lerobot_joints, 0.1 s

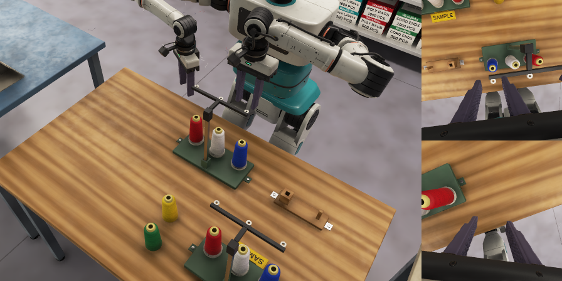R joints 94 58 -92 138 -88 89 -73, 300 -200 158, 0 0 -100, -44 -90 0, 60. L joints 117 32 -85 103 117 -103 78, 388 114 349, 0 0 -100, 6 -100 0, 42. Torso joints 344. Base. Camera 1116 529 1144, -52 -38 -76, -62 78 3
{"right_j1.pos": 94.1, "right_j2.pos": 58.0, "right_j3.pos": -92.5, "right_j4.pos": 138.5, "right_j5.pos": -87.7, "right_j6.pos": 88.9, "right_j7.pos": -73.2, "right_grip.pos": 47, "left_j1.pos": 116.5, "left_j2.pos": 32.4, "left_j3.pos": -85.0, "left_j4.pos": 103.1, "left_j5.pos": 116.6, "left_j6.pos": -102.5, "left_j7.pos": 78.4, "left_grip.pos": 33, "t1.pos": 344.4, "forward.pos": 0.0, "left.pos": 0.0, "turn_left.pos": 0.0}

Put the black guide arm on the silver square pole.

{"right_j1.pos": 94.1, "right_j2.pos": 57.9, "right_j3.pos": -92.5, "right_j4.pos": 138.5, "right_j5.pos": -87.7, "right_j6.pos": 89.0, "right_j7.pos": -73.1, "right_grip.pos": 47, "left_j1.pos": 117.7, "left_j2.pos": 40.8, "left_j3.pos": -83.0, "left_j4.pos": 110.3, "left_j5.pos": 119.5, "left_j6.pos": -105.3, "left_j7.pos": 78.6, "left_grip.pos": 33, "t1.pos": 344.4, "forward.pos": 0.0, "left.pos": 0.0, "turn_left.pos": 0.0}
